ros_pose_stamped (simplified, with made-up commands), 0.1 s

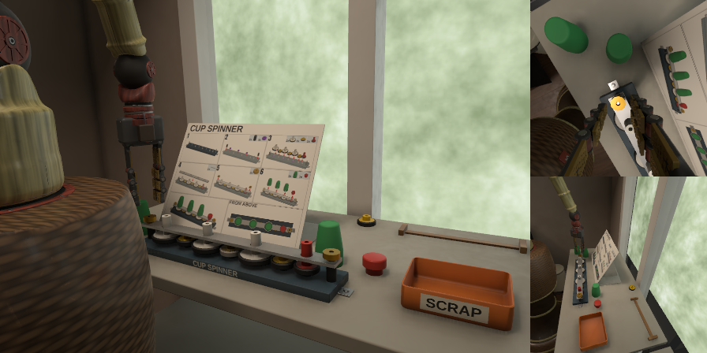R 411 58 122, 0 1 -100, 81 -59 0, 38. Camera -302 -488 338, 92 33 -21, 33 -94 -4
pose: {position: {x: 0.4113, y: 0.0578, z: 0.1222}, orientation: {x: -0.892, y: -0.451, z: -0.002, w: 0.002}}
gripper: {position: 0.0385}

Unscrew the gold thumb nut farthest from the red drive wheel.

pose: {position: {x: 0.4074, y: 0.0534, z: 0.0990}, orientation: {x: -0.942, y: -0.336, z: 0.002, w: 0.001}}
